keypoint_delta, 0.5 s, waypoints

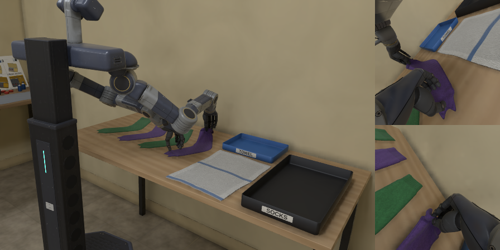R 124 599 1746, 0 100 2, 13 -2 99, 0, tips 15 40 125, 22 52 126, 3 51 125, -13 47 122, -28 49 109. L -43 621 1512, 3 100 2, -88 4 -47, 38, tips 15 -20 125, 21 -73 126, 4 -73 125, -13 -74 122, -28 -76 109. Base. Camera 661, 1 32 95, 100 -3 0

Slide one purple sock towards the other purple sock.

R500500500499500499499500499t502520492i498488496m501496498r500500500l500500500 L497524500506500502498500498t500500500i500500499m500499500r500500500l500500500 B500500500
